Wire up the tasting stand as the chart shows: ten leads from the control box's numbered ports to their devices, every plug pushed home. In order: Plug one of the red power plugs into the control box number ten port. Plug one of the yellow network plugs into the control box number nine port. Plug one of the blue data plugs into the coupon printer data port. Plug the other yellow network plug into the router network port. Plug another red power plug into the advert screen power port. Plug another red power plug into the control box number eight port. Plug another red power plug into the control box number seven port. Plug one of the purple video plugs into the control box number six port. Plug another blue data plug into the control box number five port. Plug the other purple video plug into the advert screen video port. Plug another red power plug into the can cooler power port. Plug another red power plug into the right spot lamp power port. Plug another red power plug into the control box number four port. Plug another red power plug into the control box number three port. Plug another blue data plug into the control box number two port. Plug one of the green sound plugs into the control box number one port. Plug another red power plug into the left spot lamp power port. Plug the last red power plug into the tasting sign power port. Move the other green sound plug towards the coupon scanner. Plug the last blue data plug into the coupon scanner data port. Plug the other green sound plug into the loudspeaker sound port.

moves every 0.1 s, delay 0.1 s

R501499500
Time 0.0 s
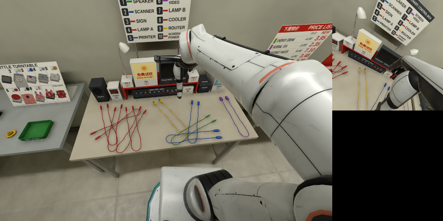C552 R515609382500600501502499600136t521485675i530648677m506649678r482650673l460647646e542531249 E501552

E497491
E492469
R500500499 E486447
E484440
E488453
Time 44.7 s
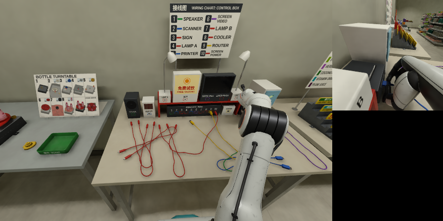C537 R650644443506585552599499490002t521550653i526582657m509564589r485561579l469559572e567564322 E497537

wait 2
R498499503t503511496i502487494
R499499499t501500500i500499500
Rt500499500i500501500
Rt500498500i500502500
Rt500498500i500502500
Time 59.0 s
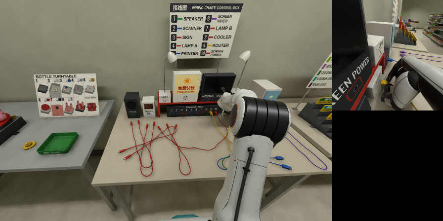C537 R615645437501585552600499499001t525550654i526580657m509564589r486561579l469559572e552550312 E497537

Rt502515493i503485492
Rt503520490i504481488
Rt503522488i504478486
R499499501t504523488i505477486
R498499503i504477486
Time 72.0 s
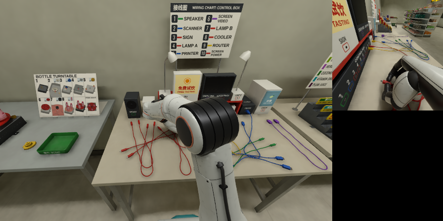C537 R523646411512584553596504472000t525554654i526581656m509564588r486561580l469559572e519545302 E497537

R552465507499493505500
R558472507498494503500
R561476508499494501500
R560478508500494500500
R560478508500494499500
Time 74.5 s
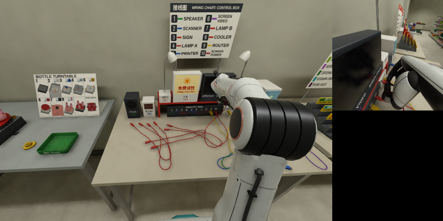C537 R595617433497586551600499508000t525554654i526581656m509564588r486561580l469560572e543541296 E497537

R498499508498500500500i502488494
R499499505t502513494
R500499504
R500498503t502509496i502492496m500500499
R499499503t501505498i501495498r500501499
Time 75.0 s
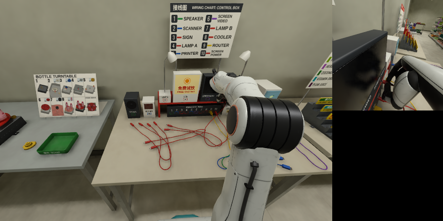C537 R595617437497587549600499508000t524555654i526581656m509564589r486561580l469560572e544542300 E497537

R499499503t501506497i501494497
R499499503
Rt501508497i501493497
Rt502509496i502492496
Rt503510495i502490495
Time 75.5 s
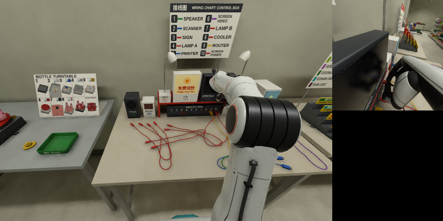C537 R595617438497587550600499508000t524554654i526581656m509564588r486561579l469559572e544543301 E497537

R499498501500500500500t503514493i503487493m500500501r499500500
R499497503501502500500t504521489i504480489r500500501
R499496505501505500500t504522488i504479488
R498496507501506500500i504479487
R498496508501505500500t506523487r499500499
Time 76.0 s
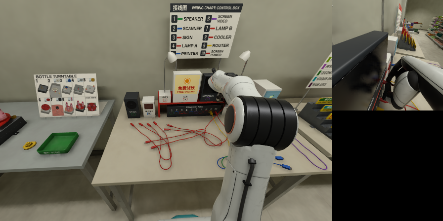C537 R595617439499586550600499503000t522555654i526581657m509564589r486561580l469560572e544543302 E497537

R498496510
R498497511
hold
Rt507522488i503478486
hold
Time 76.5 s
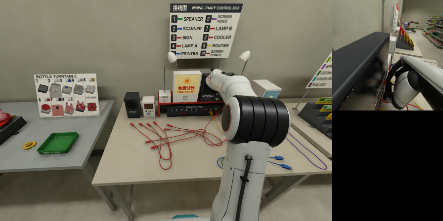C537 R595616441501586551600500499000t521555654i527581657m509564589r485561579l469559572e544545306 E497537

hold
hold
R500498502500500500500t504511495i502488494
R500499499t501500500i500499500
R500499498t500499500i500501500
Rt500498500i500502500
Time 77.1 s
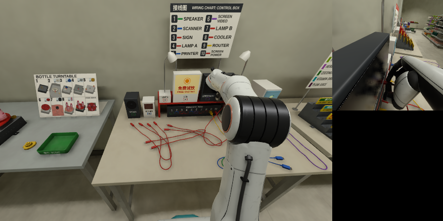C537 R595616441501586551600500499000t520555654i527581657m509564589r485561579l469559572e543545305 E497537

Rt500498500i500503500
Rt500497500i500503500
Rt502491501i499506500m500499506r500498505l501498504
Rt503492500m500499508l500498504
Rt503495500i499503499m500500508r501496506l501497508
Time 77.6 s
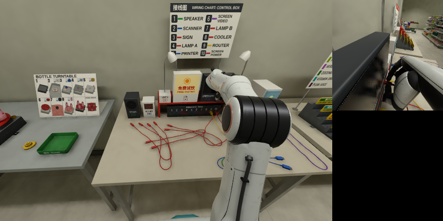C537 R595616440501586551600500499004t521550654i526586657m509563591r485560581l469559573e543545305 E497537

Rm499500508r500498507l500499505
Ri499500500m499499507r500499506l501500504
Rm500499506r500501505l501500502
Rm500500503r500500503l501500502
Ri500499500m500500502r500500503l500500502
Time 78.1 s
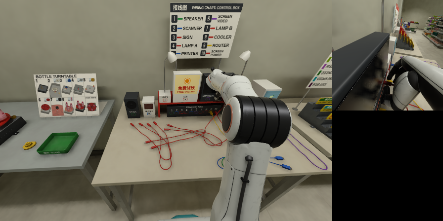C537 R595616440501586551600500499010t524545654i525589657m509562603r486557590l469557581e543545304 E497537

Rl500500502
hold
Rl501499501
Rl501499501
R500495496t501499501i500501500
R500489491
R501486485501499501500
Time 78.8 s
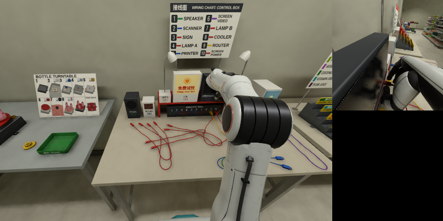C537 R595615439501586551600500499010t524544655i525590657m509562605r486557594l470555585e543544304 E497537

R502488480501498501500
R502489477501496500500
R502489478501495500500
R495493477501495500500
R483502477500494499500
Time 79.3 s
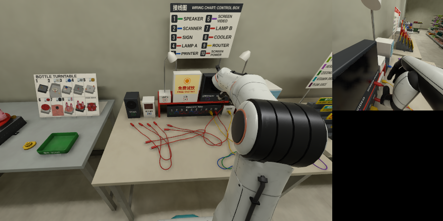C537 R595609429497585553600500505011t525544655i525590657m509562605r486557594l470555585e542539292 E497537

R467510478499489496500
R454515482500482492500
R447517484502476491500
R446518485503475493500
R447518486503475495500
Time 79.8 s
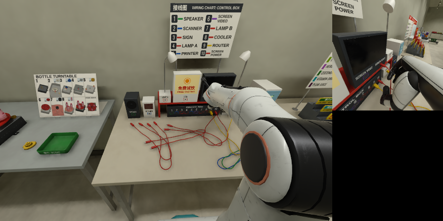C537 R573616419491585552593488535011t525544655i525590657m509562605r486557594l470555585e538535276 E497537

R447518487502474497500
R446518487502473498500
R446518488501474499500
R456516490500479501500
R473510494500486501500
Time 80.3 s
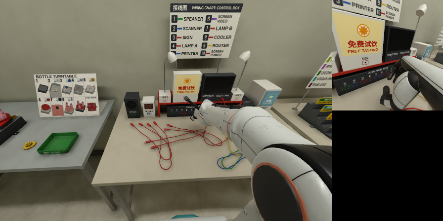C537 R545625413475585547568481570011t525544655i525590657m509562605r486557594l470555585e536534265 E497537

R485506497500491502500
R489505499500494502500
R490505499500494501500
R489505497500494500500
R488505496499494501500
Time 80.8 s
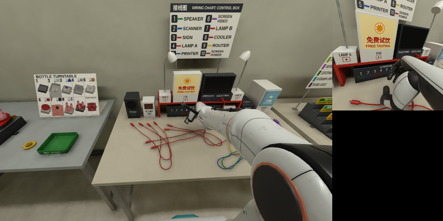C537 R534630410466585541554482582011t525544655i525590657m509562605r486557594l470555585e536534265 E497537

R488504497499494501500
R488503498499494501500
R476507496498488501500
R459513493496479501500
R450520492494475502500
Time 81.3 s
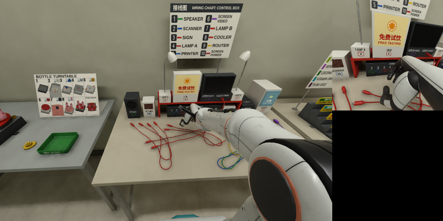C537 R523633408459585532539484591011t525544655i525590657m509562605r486557594l470555585e536534267 E497537

R450524493493474503500
R462527497492479503500
R478529502492486502500
R489521503495492502500
R497508501
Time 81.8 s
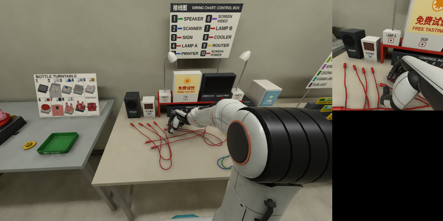C537 R502648404450587502503499600011t525544655i525590657m509562606r486557594l470555585e537537284 E497537

hold
hold
R500499500
hold
R500500500
hold
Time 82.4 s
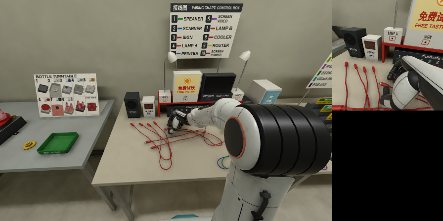C537 R502649405449586502502499600011t525544655i525590657m509562605r486557594l470555585e537537287 E497537

R500499500
hold
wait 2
R501501499500501500500
R501503498500502500500
R500504498500504499500
